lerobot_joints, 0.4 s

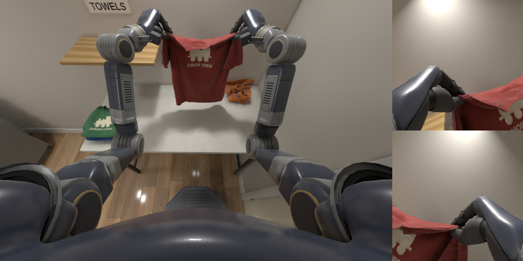R joints 7 47 -4 96 25 -60 2, 666 -144 448, 66 36 -66, 71 2 71, 0, tips 15 38 125, 21 50 125, 7 48 126, -13 47 122, -28 49 109. L joints 8 49 -10 94 28 -58 6, 668 104 449, 62 -43 -66, -71 6 -70, 0, tips 14 -41 125, 22 -51 126, 5 -51 126, -13 -47 121, -28 -49 109. Torso joints 630. Base. Head 0 60. Camera 101 0 695, 50 0 -87, 0 -100 0
{"right_j1.pos": 7.0, "right_j2.pos": 47.3, "right_j3.pos": -4.3, "right_j4.pos": 95.6, "right_j5.pos": 25.3, "right_j6.pos": -60.4, "right_j7.pos": 2.0, "right_grip.pos": 0, "right_thumb_x.pos": 15.3, "right_thumb_y.pos": 38.0, "right_thumb_z.pos": 124.8, "right_index_x.pos": 21.0, "right_index_y.pos": 49.8, "right_index_z.pos": 125.5, "right_middle_x.pos": 7.1, "right_middle_y.pos": 48.0, "right_middle_z.pos": 126.0, "right_ring_x.pos": -13.0, "right_ring_y.pos": 47.4, "right_ring_z.pos": 121.9, "right_little_x.pos": -27.8, "right_little_y.pos": 49.4, "right_little_z.pos": 109.5, "left_j1.pos": 7.8, "left_j2.pos": 48.6, "left_j3.pos": -10.4, "left_j4.pos": 93.6, "left_j5.pos": 28.0, "left_j6.pos": -57.9, "left_j7.pos": 5.8, "left_grip.pos": 0, "left_thumb_x.pos": 13.9, "left_thumb_y.pos": -40.9, "left_thumb_z.pos": 125.0, "left_index_x.pos": 22.5, "left_index_y.pos": -50.6, "left_index_z.pos": 125.8, "left_middle_x.pos": 4.7, "left_middle_y.pos": -50.8, "left_middle_z.pos": 125.5, "left_ring_x.pos": -12.6, "left_ring_y.pos": -46.8, "left_ring_z.pos": 121.2, "left_little_x.pos": -27.7, "left_little_y.pos": -48.8, "left_little_z.pos": 109.2, "t1.pos": 630.4, "forward.pos": 0.0, "left.pos": 0.0, "turn_left.pos": 0.0, "pan.pos": -0.1, "tilt.pos": 59.9}

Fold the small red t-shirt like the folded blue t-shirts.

{"right_j1.pos": 6.3, "right_j2.pos": 55.6, "right_j3.pos": -4.4, "right_j4.pos": 77.0, "right_j5.pos": 28.8, "right_j6.pos": -51.1, "right_j7.pos": -3.5, "right_grip.pos": 0, "right_thumb_x.pos": 18.4, "right_thumb_y.pos": 68.5, "right_thumb_z.pos": 110.6, "right_index_x.pos": 19.2, "right_index_y.pos": 32.1, "right_index_z.pos": 117.6, "right_middle_x.pos": 5.0, "right_middle_y.pos": 39.0, "right_middle_z.pos": 121.0, "right_ring_x.pos": -13.0, "right_ring_y.pos": 47.7, "right_ring_z.pos": 121.9, "right_little_x.pos": -27.7, "right_little_y.pos": 50.2, "right_little_z.pos": 109.4, "left_j1.pos": 5.7, "left_j2.pos": 56.4, "left_j3.pos": -10.4, "left_j4.pos": 76.0, "left_j5.pos": 28.5, "left_j6.pos": -48.3, "left_j7.pos": 1.8, "left_grip.pos": 0, "left_thumb_x.pos": 19.0, "left_thumb_y.pos": -71.7, "left_thumb_z.pos": 109.8, "left_index_x.pos": 19.0, "left_index_y.pos": -32.8, "left_index_z.pos": 117.1, "left_middle_x.pos": 5.1, "left_middle_y.pos": -42.5, "left_middle_z.pos": 121.5, "left_ring_x.pos": -12.6, "left_ring_y.pos": -47.1, "left_ring_z.pos": 121.2, "left_little_x.pos": -27.6, "left_little_y.pos": -49.6, "left_little_z.pos": 109.1, "t1.pos": 630.4, "forward.pos": -0.1, "left.pos": -0.1, "turn_left.pos": 0.0, "pan.pos": -0.2, "tilt.pos": 59.8}
